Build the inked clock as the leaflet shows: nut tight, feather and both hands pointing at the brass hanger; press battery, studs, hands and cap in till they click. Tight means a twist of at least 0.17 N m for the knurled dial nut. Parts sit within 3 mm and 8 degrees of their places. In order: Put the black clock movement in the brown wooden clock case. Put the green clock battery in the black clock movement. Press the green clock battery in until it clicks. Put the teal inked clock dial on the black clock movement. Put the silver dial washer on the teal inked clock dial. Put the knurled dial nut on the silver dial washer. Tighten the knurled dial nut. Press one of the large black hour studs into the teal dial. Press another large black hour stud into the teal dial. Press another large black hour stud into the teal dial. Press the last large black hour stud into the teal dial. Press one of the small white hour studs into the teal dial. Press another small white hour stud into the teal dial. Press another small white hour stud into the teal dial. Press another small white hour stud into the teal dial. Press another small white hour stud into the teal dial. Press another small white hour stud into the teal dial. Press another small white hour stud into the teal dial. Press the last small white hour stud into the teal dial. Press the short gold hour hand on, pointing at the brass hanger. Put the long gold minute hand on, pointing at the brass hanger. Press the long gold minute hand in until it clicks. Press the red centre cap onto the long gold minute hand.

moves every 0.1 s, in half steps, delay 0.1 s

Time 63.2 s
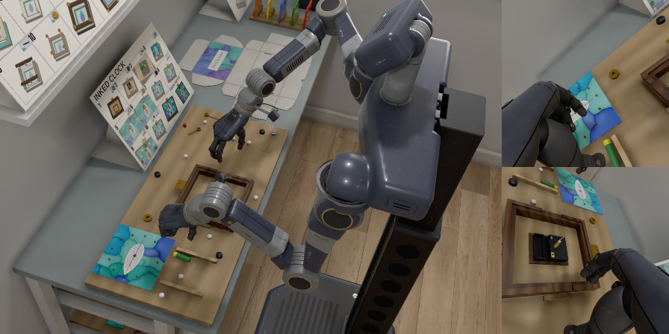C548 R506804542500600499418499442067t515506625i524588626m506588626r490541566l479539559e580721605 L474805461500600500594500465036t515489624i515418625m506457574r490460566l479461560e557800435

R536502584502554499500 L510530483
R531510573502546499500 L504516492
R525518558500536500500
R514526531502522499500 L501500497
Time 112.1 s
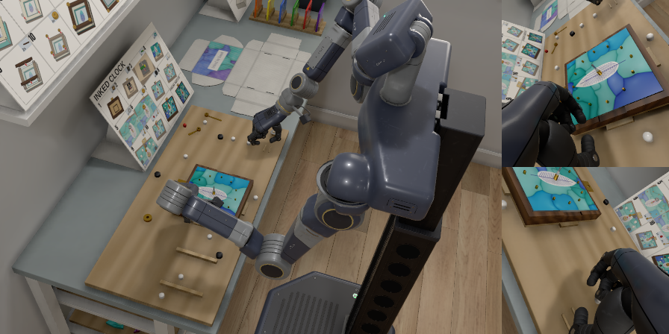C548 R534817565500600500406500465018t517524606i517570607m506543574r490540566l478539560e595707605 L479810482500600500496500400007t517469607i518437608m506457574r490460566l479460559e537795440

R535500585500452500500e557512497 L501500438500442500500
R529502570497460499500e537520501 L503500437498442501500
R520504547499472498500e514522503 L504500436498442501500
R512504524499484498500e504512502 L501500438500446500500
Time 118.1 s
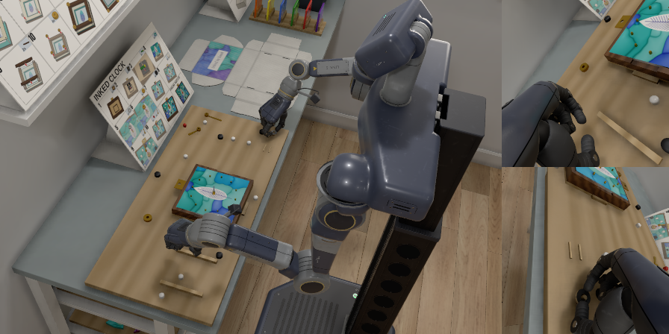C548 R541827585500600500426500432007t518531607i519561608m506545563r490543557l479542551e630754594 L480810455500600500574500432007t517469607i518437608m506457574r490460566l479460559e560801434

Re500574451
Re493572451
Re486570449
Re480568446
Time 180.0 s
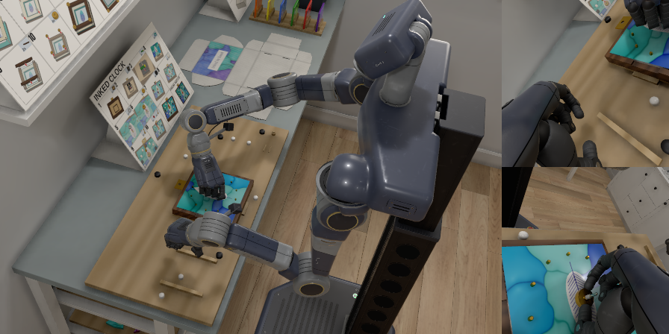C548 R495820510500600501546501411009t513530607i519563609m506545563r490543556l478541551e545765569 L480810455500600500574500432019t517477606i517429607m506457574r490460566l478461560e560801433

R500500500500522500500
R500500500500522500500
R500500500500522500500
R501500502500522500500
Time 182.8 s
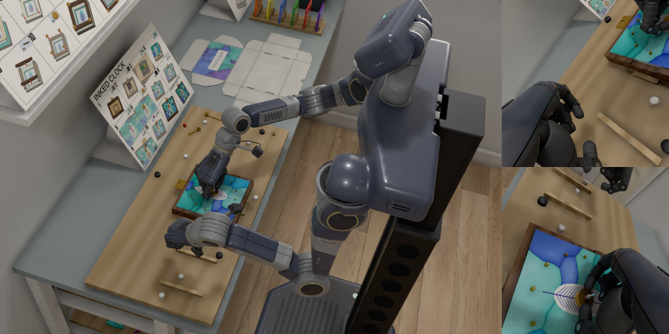C548 R495819510500600500438500422009t513530607i519563609m506545563r490543556l478541551e570781576 L480810455500600500574500432019t517477606i517429607m506457574r490460566l478461560e560801433

R502500503501526502500
R502500503501520502500
R501502502500516500500
R502502503500516500500
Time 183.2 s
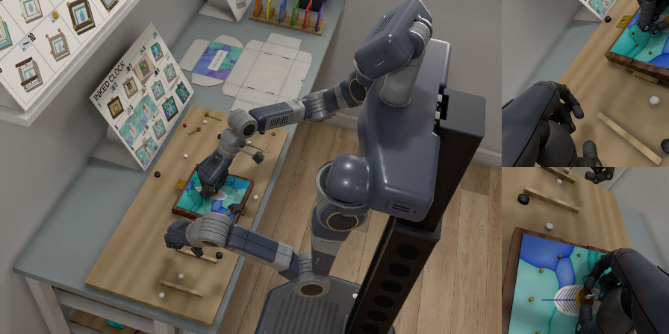C548 R495819510500600500426500433009t513530607i519563609m506545563r490543556l478541551e574784574 L480810455500600500574500432019t517477606i517429607m506457574r490460566l478461560e560801433

R503498501500496500500
hold
hold
hold
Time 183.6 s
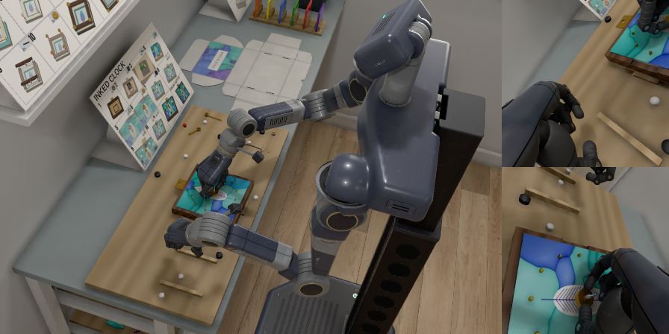C548 R495819510500600500427500431009t513530607i519563609m506545563r490543556l478541551e574784574 L480810455500600500574500432019t517477606i517429607m506457574r490460566l478461560e560801433

hold
Rt507512494i501487494
Rt501500500i500499500
Rt500498500i500501500
R501500502t500497500i500503500
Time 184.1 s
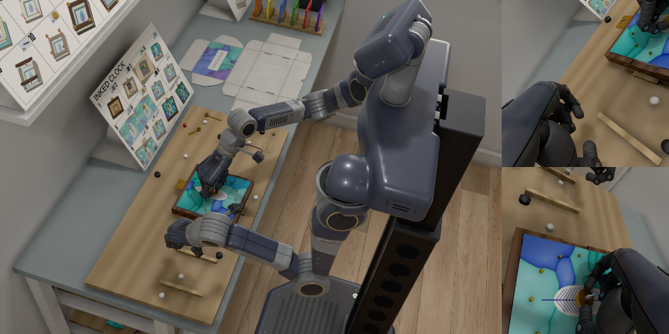C548 R495819510500600500427500432009t513530607i518564610m506545563r490543556l478541551e574784574 L480810455500600500574500432019t517477606i517429607m506457574r490460566l478461560e560801433

Rt500496500i500504499
Rt500493500i499508499m500499503r500499502l500499502
Rt502496500i499506499m500499507r500497503l500499504
Rt503498499i499502499m500498507r500498506l500499503
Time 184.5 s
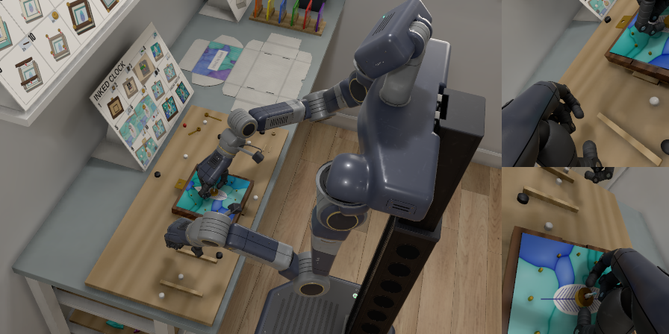C548 R495819511500600500426500432018t513524607i518570609m506544564r490542557l478541552e574784574 L480810455500600500574500432019t517477606i517429607m506457574r490460566l478461560e560801433

Rt503500499m500500506r500499504l501499505
Rm500500505
Rr500500502l501499503
Rt501500500r500500502l500500502
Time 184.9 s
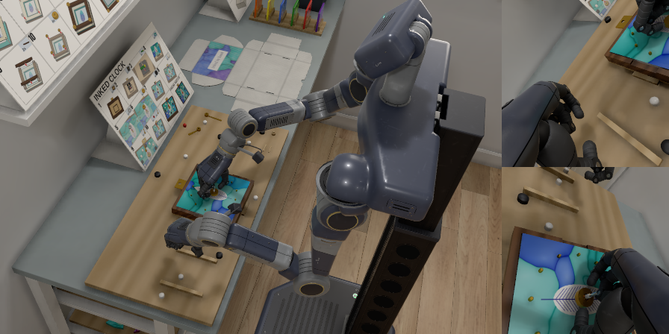C548 R495819510500600500426500432019t516523606i517571608m506543573r490540562l479539558e574784574 L480810455500600500574500432019t517477606i517429607m506457574r490460566l478461560e560801433

Rr500500502
Rr500500502l500500501
Rr500500502
L507496500500502500500t500499500i500501500
L517488503500504500500t500494499i500505499m500500499r500500499l501499499
L536496509500508500500t500498500i500502500m500500501r500499500l501500500
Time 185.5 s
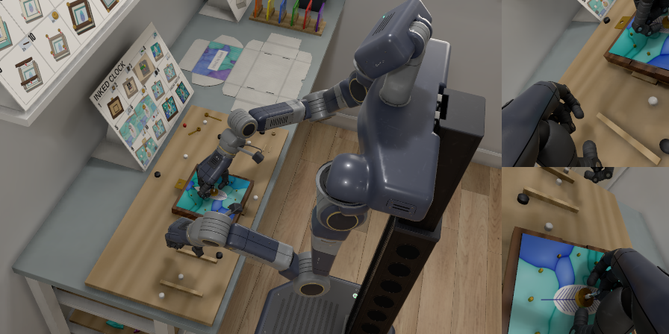C548 R495819510500600500426500432019t517523606i517571608m506543574r490540566l479539560e574784574 L481809455500600500573500432018t517476606i517430607m506457574r490460566l478461560e560801433

L560518517500514500500t500494498i500506498m500500498r500499498l501500499
R503496501 L571534519500516500500t500501500i500501500m500500501r500500501l500500501
R503494501 L571540519500516500500t500502501i500499501
R502486499 L559536515500514500500
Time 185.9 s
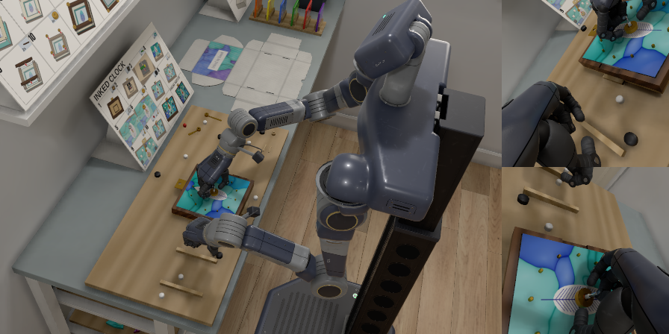C548 R495819510500600500426500432019t517523606i517571608m506543574r490540566l479539560e574784574 L493814459500600500566500425012t517472605i518434607m506457573r490460566l479461559e571801432

R502472499 L538526510500510500500
R503458508500502500500 L521516505
R508448522500508500500
R518454544500514500500 L503502501
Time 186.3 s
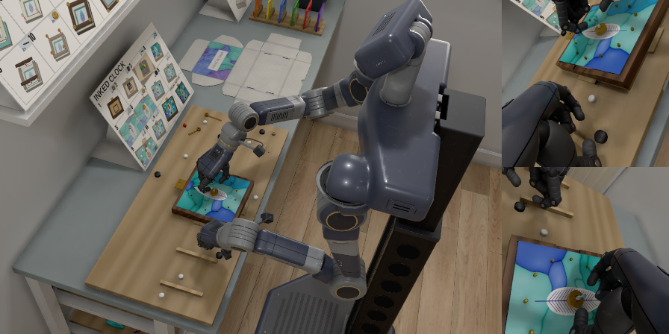C548 R495812512500600500426500433019t517523606i517571608m506543574r490540566l479539560e572783575 L500819461500600500561500421015t517474607i517432608m506457574r490460566l479461560e583799430

R528472568500522500500e550504519
R535488585500528500500e571512514
R538496593502532499500e578516504
R538500593502532499500e577514495 L502498499
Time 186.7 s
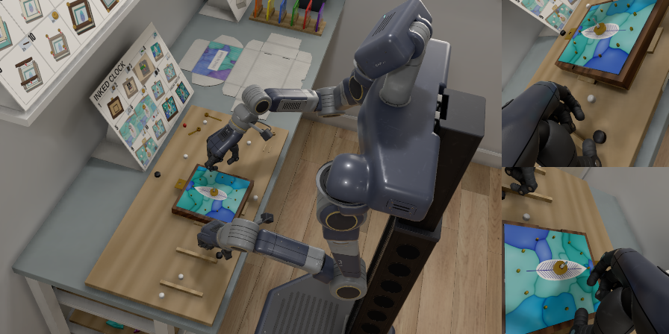C548 R501807528499600500415499448019t517523606i517571608m506543574r490540566l479539560e583784579 L500819461500600500561500421015t517474607i517432608m506457574r490460566l479461560e583799430

R537500591502532499500e575512492
R537500591502530499500e568510489
R535500593500530500500e561508487
R533502587500530500500
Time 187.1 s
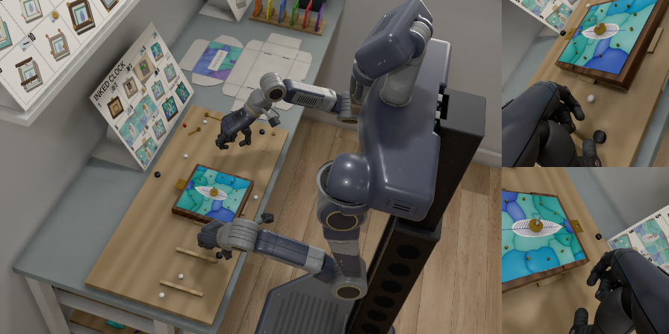C548 R509807549499600500405499470019t517523606i517571608m506543574r490540566l479539560e600787577 L501819461500600500561500421015t517474607i517432608m506457574r490460566l479461560e583799430

R531502576502526499500
R523508555502518499500
R513516530502510499500
R506514513502506499500
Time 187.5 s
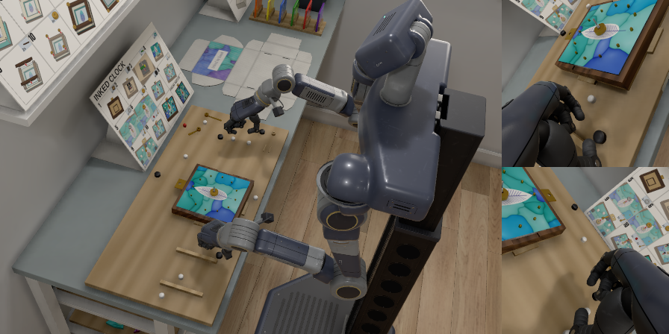C548 R514808564499600500401499487019t517523606i517571608m506543574r490540566l479539560e610788573 L501819461500600500561500421015t517474607i517432608m506457574r490460566l479461560e583800430

hold
R502500499500500500500
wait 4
L501500497
R501498497
hold
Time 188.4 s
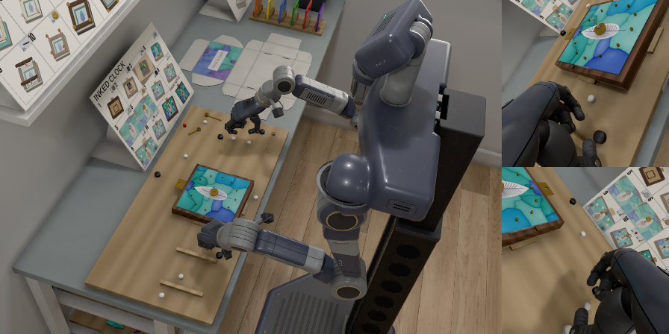C548 R515810565500600500401500489019t517523606i517571608m506543574r490540566l479539560e611789571 L500819461500600499561500421015t517474607i517432608m506457574r490460566l479461560e583800430

hold
R502500499
L502502499
L502512496
L502524496
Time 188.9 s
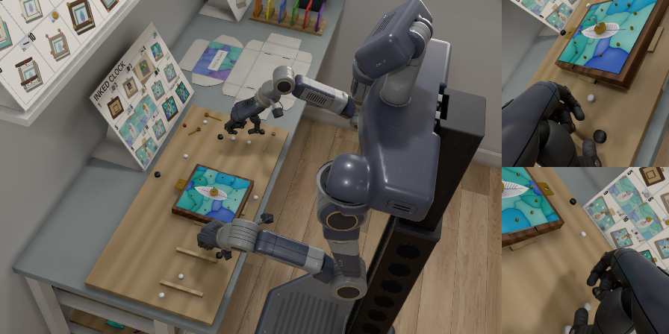C548 R515810565500600501401500489019t517523606i517571608m506543574r490540566l479539560e611789571 L500820461500600499561500421015t517474607i517432608m506457574r490460566l479461560e583800430

L502528499
L502528499
L502526499
L502520499
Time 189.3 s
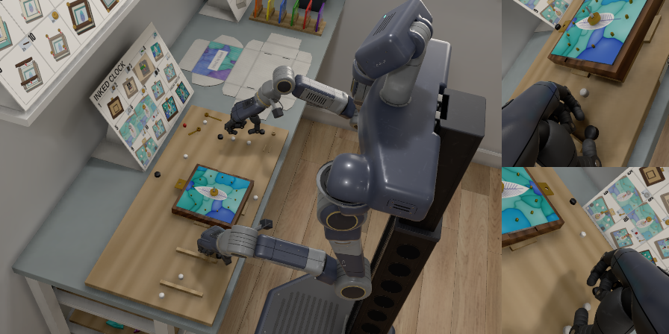C548 R515810565500600500401500489019t517523606i517571608m506543574r490540566l479539560e611789571 L500826461500600499561500421015t517474607i517432608m506457574r490460566l479461560e586799430

L502510499
hold
L502500499
hold
Lt500496500i500504500
Lt500495500i500505500
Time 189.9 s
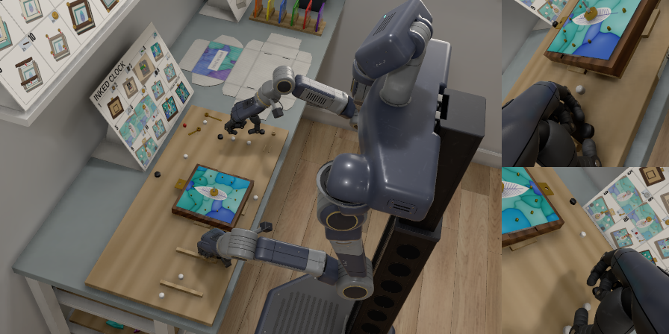C548 R515810565500600500401500489019t517523606i517571608m506543574r490540566l479539560e611789571 L500828461500600499561500421015t517474607i517432608m506457574r490460566l479461560e587799430

Li500505500
Li500505500
Lt500498500i500505500
Lt500498500
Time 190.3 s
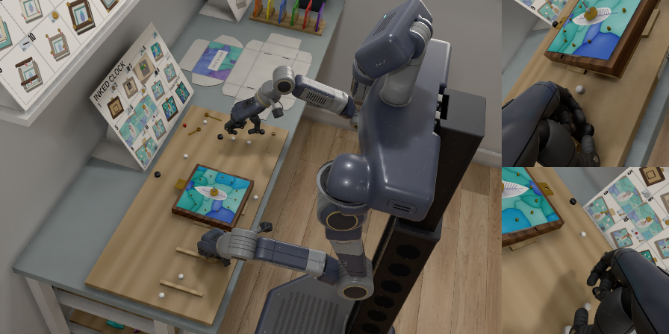C548 R515810565500600500401500489019t517523606i517571608m506543574r490540566l479539560e611789571 L500828461500600499561500421008t517470607i518437608m506457574r490460566l479461560e587798430

Lt500500499i500502499r500500499l500500499
Lt501496497i501505497m500500497r500500497l500500498
Lt501492496i502508495l501500497
Lm500500497r500500497
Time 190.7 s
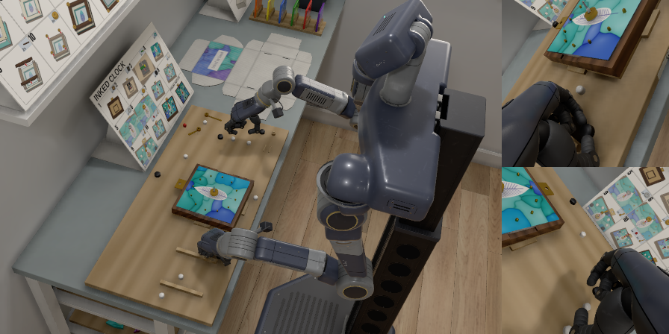C548 R515810565500600500401500489019t517523606i517571608m506543574r490540566l479539560e611789571 L500828461500600499561500421006t517469606i518440608m506457574r490460565l478461559e587799430

Lt501490496i502511495m500500497r500500497l501499497
Lm500500497r500500497
Lm500500497r500500497l500500498
Lm500500497r500500497l500500498
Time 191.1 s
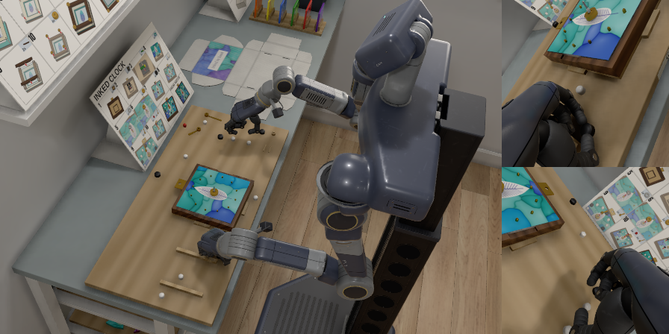C548 R515810565500600500401500489019t517523606i517571608m506543574r490540566l479539560e611789571 L500828461500600500561500421005t517468606i519440608m506457569r490460561l479460555e587799430

hold
R502498499t500501500 L502498499m500500497r500499497l500499498
R506490505500496500500t500503499i500496499l500500499 L502484499
R512484514500488500500t500502500i500498500l501500500 L500464500500502500500
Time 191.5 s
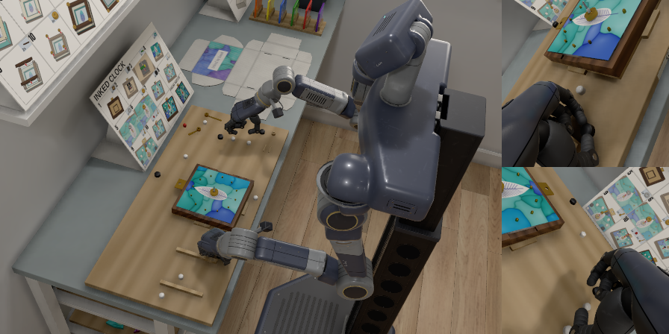C548 R515810565500600500401500489019t517523606i517571608m506543574r490540566l479539560e611789571 L501828461500600499561500421005t517468607i518440608m506456566r490460558l478460553e587799430

R525498529500476500500t500504499i500496498m500500499r500500499l500500499 L497448507500504500500m500499498r500499499l500499499
R539516546500462500500t500500501i500500501m500500501r500500501l500500501 L494440519500508500500
R547528557500454500500i500501500 L486450546500518500500
R548532562500450500500 L477468572500526500500t502491495i501510495r499498499
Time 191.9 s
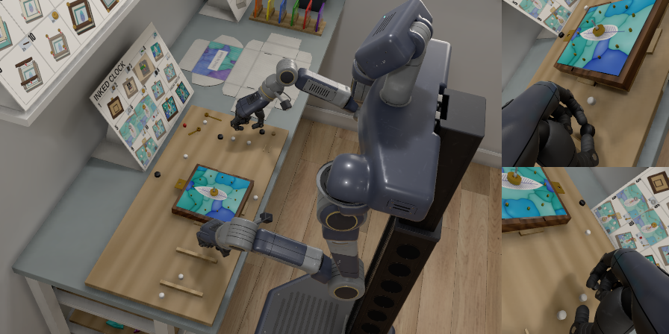C548 R520810571500600501404500471013t517527606i517567607m506543573r490540565l479539559e616785575 L500818463500600499558500419005t517468607i518440608m506456563r490458556l478458551e580800430

R544532557500452500500 L471486588502532499500
R537528550500460500500 L470496594502536499500
R528522534500472500500 L473498587500534500500i502509495
R518514519500482500500e501488512 L477500572501528502500t501492496
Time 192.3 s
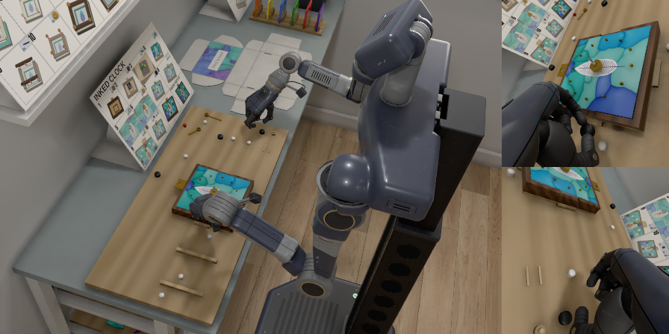C548 R529817584500600500420500440016t517525607i517569607m506543575r490540566l479539560e620780579 L493814481500600499538499407006t518468607i518440608m506455563r490457556l478458551e561801433

R509506506e501492509 L484502550503520501500
L490504531503512501500
L496502512
L501500502501502502500
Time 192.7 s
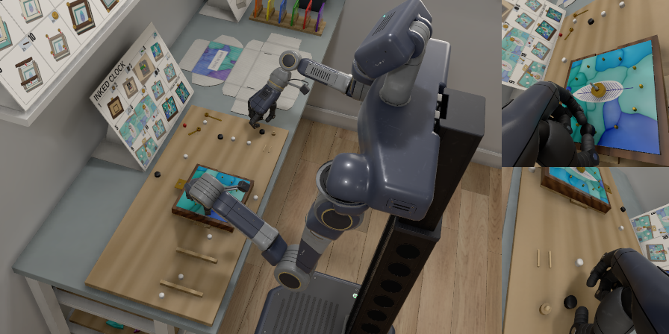C548 R531819587499600500425499434016t517525607i517569607m506543575r490540566l479539560e620779581 L489814494500600499522499403006t518468607i518440608m506455563r490457556l478458551e550800436

hold
R502500499
R502502499 L501500497
R501512497 L499508498
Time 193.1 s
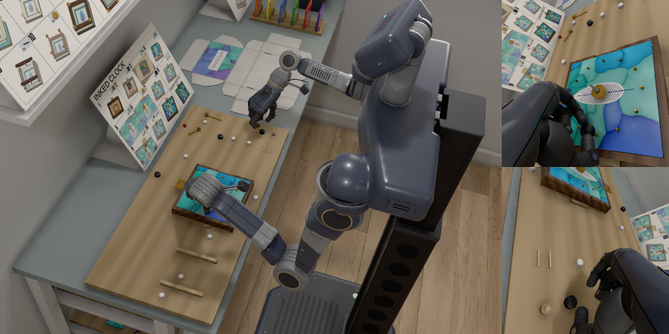C548 R531819587500600500425500434016t517525607i517569607m506543575r490540566l479539560e620779581 L489814495500600500521500402006t518468607i518440608m506455563r490457556l478458551e550800436

R501524497 L498518497
R501530497 L499518496
R501528497 L501514497
R501524497 L502512499
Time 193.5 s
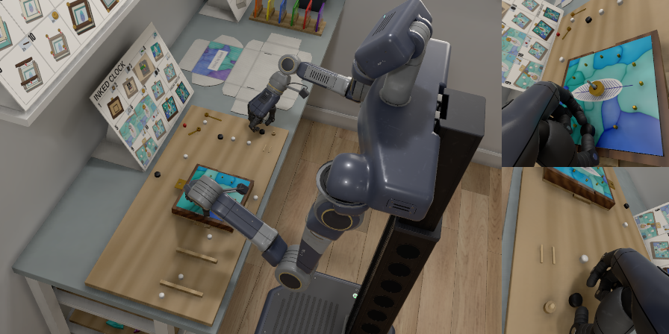C548 R531824587500600500425500434016t517525607i517569607m506543575r490540566l479539560e620780579 L489817494500600500521500402006t518468607i518440608m506455563r490457556l478458551e551800436

R501518497 L502512499
R501510497
hold
hold
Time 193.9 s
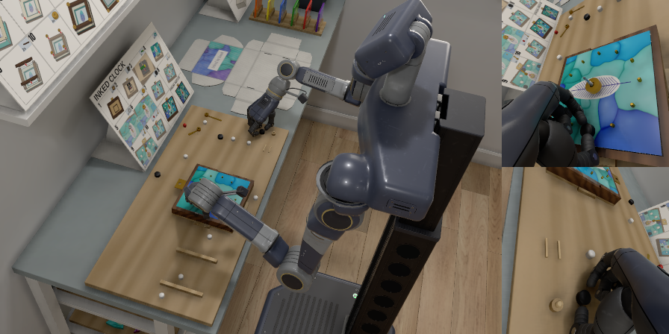C548 R531828587500600500425500434016t517525607i517569607m506543575r490540566l479539560e619782578 L489819495500600500521500402005t517468607i518440608m506455563r490457556l478458551e552800435

hold
Rt501505500i501492501 L501504497t502491495i502510494
Ri501490501 L501508497i502511494
Ri501495500 L502510499
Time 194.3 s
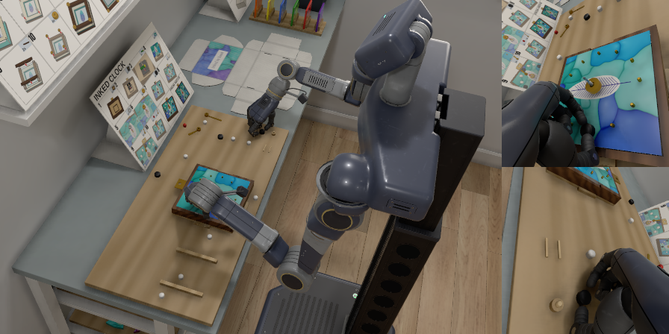C548 R531829586500600500425500434014t517526607i517567608m506543575r490540566l479539560e619782578 L489820495500600500521500402006t518468607i519440608m506455563r490457556l478458551e552800435

Ri500496499 L502514499
R502500499t499498499l500500499 L502518499
Rt500502498i501494498m500500498r500500498l500500498 L503520498
Rt501507496i502492496m500500497r500500497l501500497
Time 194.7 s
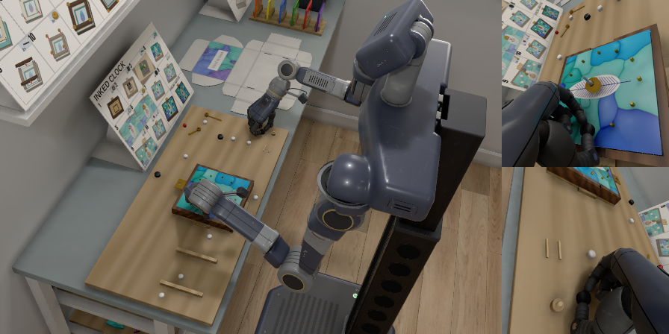C548 R531828586499600500425500434008t517529607i518560608m506543575r490540566l479539560e619782578 L488820494499600500522501402006t518468606i519439608m506455563r490457556l478458551e552800435

Rt501509496i502492495m500500497
Rt501509496i502489495m500500497r500500497l501501497
Rm500500497r500500497
R499496498m500500497l500500498 L503516498t501493497i501509496
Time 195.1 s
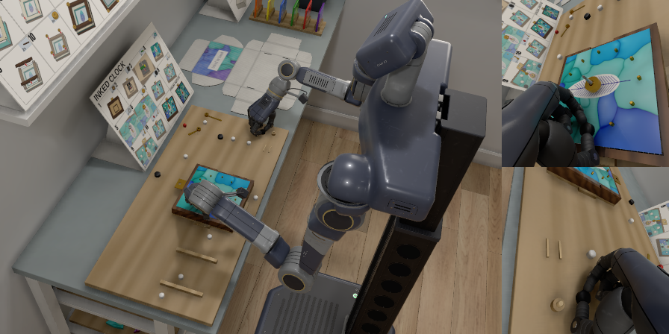C548 R531828586499600500425500434005t518531606i519560608m506543571r491540563l479540557e619782578 L488820494499600500522501402006t518468605i519439608m506455563r490457556l478458551e553800435

R499484498i501488494m500500497r500500497l500500498 L503508498t500498499i500503499
R499466498 L502502499t500501500i500499500
R497448492t500507496i501489494m500500497r499500497l500501498e503482518 L502500499t500503500i500498500
R492440481m500500497l500501498 Lt500504500i500497500
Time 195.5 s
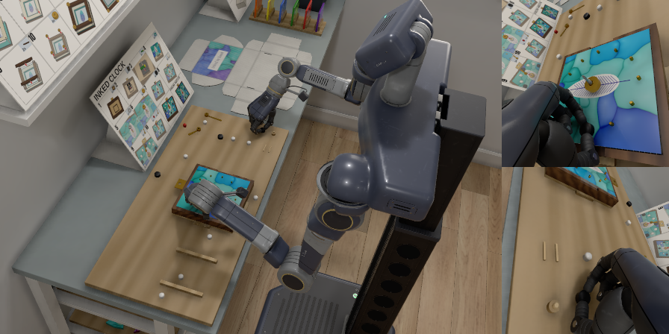C548 R531825586500600500425500434005t519531607i518560609m506543567r491540560l479540554e619781579 L488820494500600500521500402006t518468605i518439608m506455563r490457556l478458551e552800435

R480450458t499506496i502490495m500500497r500501498 L503498498t500505502i500496500
R468466432m500501498l500501498 L502492499t499504501i499494500m500501505r500502504l501502503
R460482418t499505496i502491495r500501499 L499478498500498500500i499496500m500500506r500501503l500501503
R456494411t500505497m500501499r499501499e463508503 L497468502500494500500m500500506r500502506l500502505
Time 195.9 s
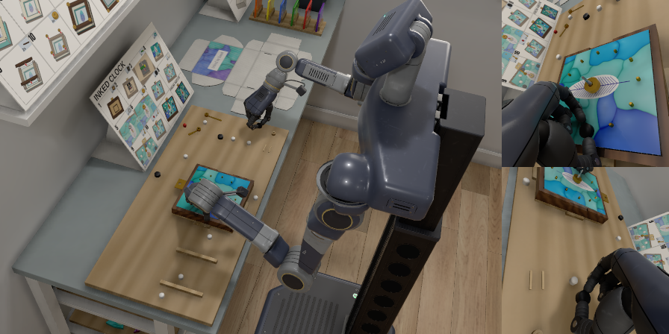C548 R527814578500600500425500434005t518531607i518560609m506544564r490541557l478541552e617779582 L489820495500600500521500402014t517474607i518434608m506456564r490458557l478459552e552800435

R453500408t500504497r499501499 L486468515500480500500m500500506r500500504l500500503
R453500408r500502499 L471474528500466500500m500501505r500500504l500500503
R453498408 L460486537500454500500r500500502l501500502
R453498408t499504497 L456494542501448502500r500500502
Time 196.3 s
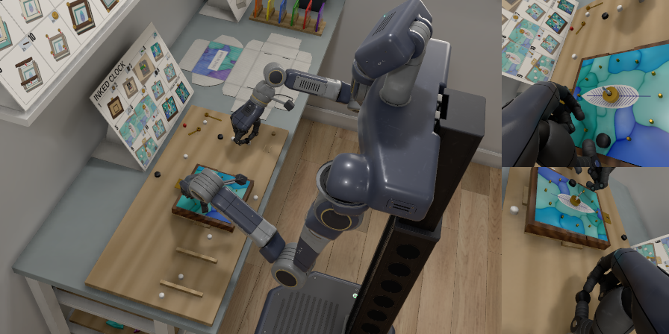C548 R516814558500600500425500434006t519531607i518560609m506545563r490542556l478542551e608782582 L485813498500600499536499407015t517475606i517432608m506457573r490459563l478460557e548799437

R453498411 L455498543501446502500r500500502l501500501
R456500411e433502498 L455500543500446500500l500500501
R460500421 L455500543501446502500r500501501
R466500433 L455498543501446502500l500501501
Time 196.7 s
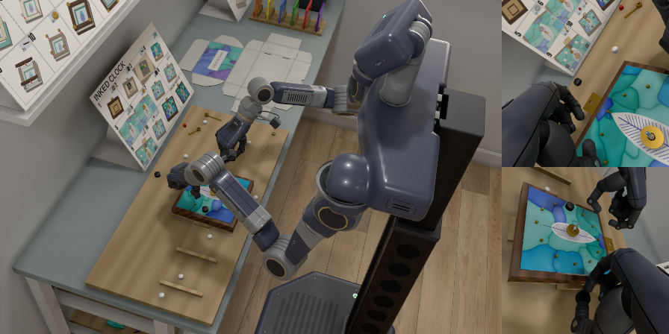C548 R506814538500600500425500434006t518531607i518560609m506545563r490543556l478542551e594783581 L475813508501600499570499428015t517475606i517432608m506457574r490459565l479460559e543797443

R477500450 L456498545501444502500r500501501
R487504467 L456500545498444501500
R495502486 L455500543498446501500
R499500496 L455498543501446502500
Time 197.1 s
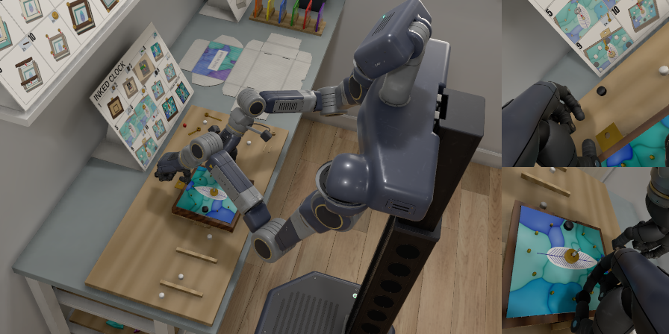C548 R500814527500600500425500434006t518531607i518560609m506545563r490543556l478542551e584784579 L464813518501600499593499463015t517475606i517432608m506457574r490460566l478461560e535792453

L455498543501446502500
L456502542501446502500
L462510536501452502500
L471518528500462500500
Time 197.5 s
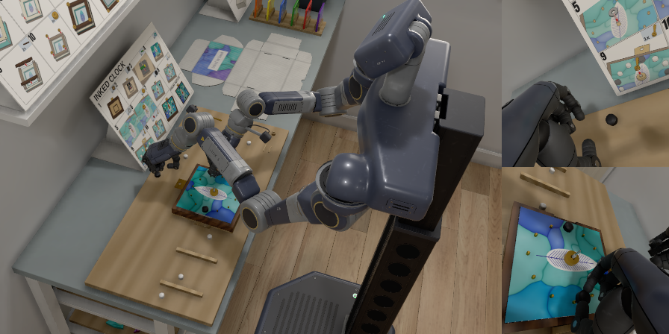C548 R499815527500600500425500434006t518531607i518560609m506545563r490543556l478542551e584784579 L454813528501600500600499504015t517475606i517432608m506457574r490460566l478461560e527780468

L486524515500478500500
L497526502
L502516496
L502504496
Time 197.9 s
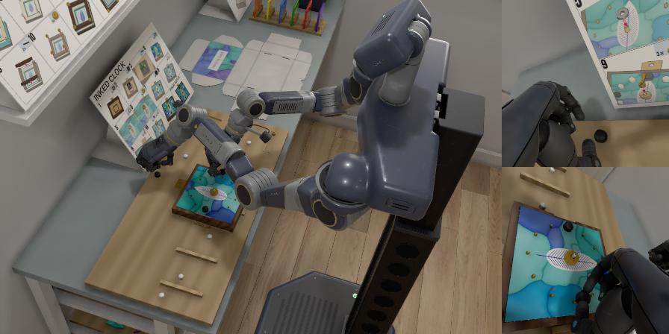C548 R500815527500600500425500434006t518531607i518560609m506545563r490543556l478542551e584784579 L449818532501600500598499522015t517475606i517432608m506457574r490460566l478461560e524771475

hold
hold
R500508500500498500500 L501512497
R501518502500496500500 L501524497
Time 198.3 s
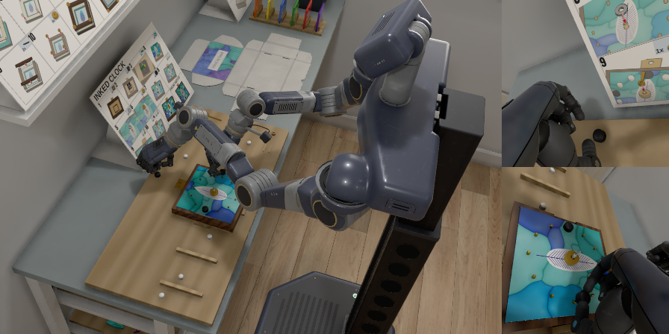C548 R499815527500600500425500434006t518531607i518560609m506545563r490543556l478542551e584784579 L449819532500600500598500522015t517475606i517432608m506457574r490460566l478461560e524772475

R502518499 L501528497
R502514499 L502528496
R503512498 L502524496
R502512496 L503518498
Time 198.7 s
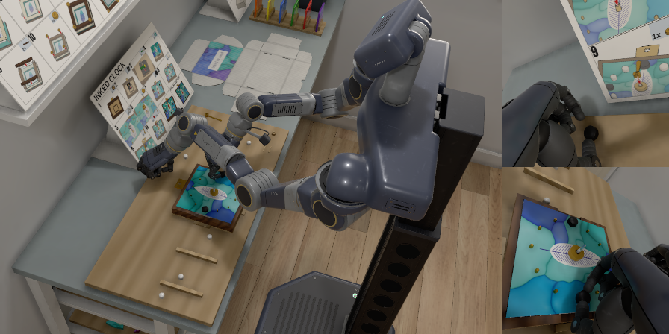C548 R499819527500600500426500433006t518531607i518560609m506545563r490543556l478542551e585785578 L449826532501600500598499522015t517475606i517432608m506457574r490460566l478461560e524772475

L502510499
R502502499
hold
hold
hold
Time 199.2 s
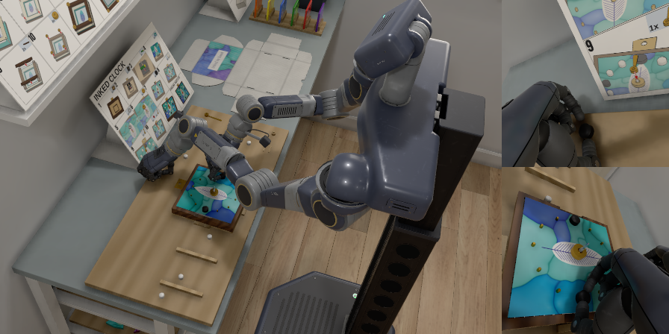C548 R500820527500600500426500433006t518531607i518560609m506545563r490543556l478542551e586785578 L449828532501600500598500522015t517475606i517432608m506457574r490460566l478461560e524772475

hold
L502496496
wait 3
R502504499t500507496i502488493 Lt501495500i501505500
R502508499t500508496
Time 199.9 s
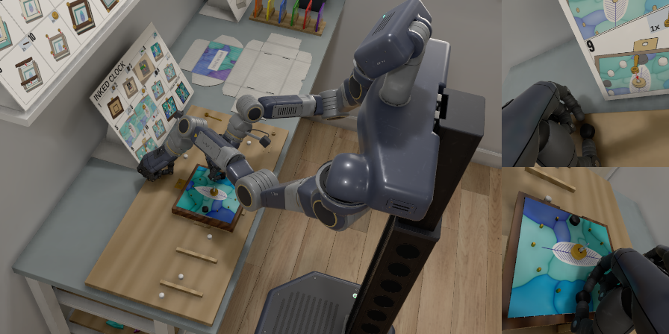C548 R500820527500600500426500433006t518531607i518560609m506545563r490543556l478542551e586785578 L449828532501600500598500522015t517474606i517432608m506457574r490460566l478461560e525772475

R502512499 Li500505500
R502514499 Lt500498500i500505500
R502518499
R502520499 L499500498t500498500i500503500
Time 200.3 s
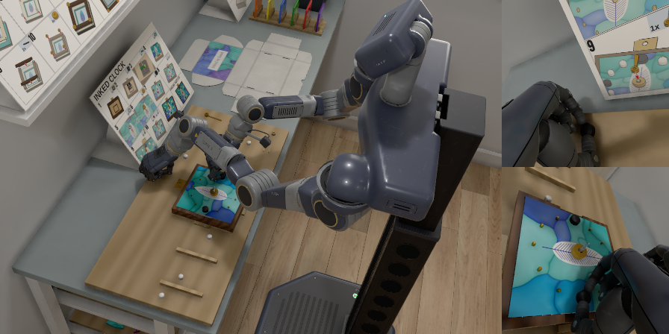C548 R500820527499600500426499433006t518531606i518560608m506545563r490543556l478542551e586785577 L450828532500600500598500522006t518469606i518439608m506457574r490460566l478461560e525772475

R502518499 Lt500500499i500502499
Lt501498498i501504498m500500499r500500498l501500498
Lm500500498r500500497
Lt500496499i501504499m500500497l501499498
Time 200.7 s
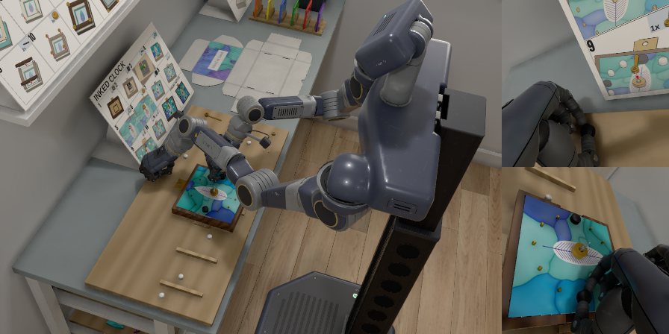C548 R499821527499600499426499433006t518531606i518560607m506545563r490543556l478542551e586786577 L449828532500600500598500522005t518469606i518440608m506457573r490460565l479461559e524772475

Lr500499498l500499498
Lm500499498r500499498
R502512499t500504498i501493498
R502504499t500500501i500499500 Li500505498l500500499
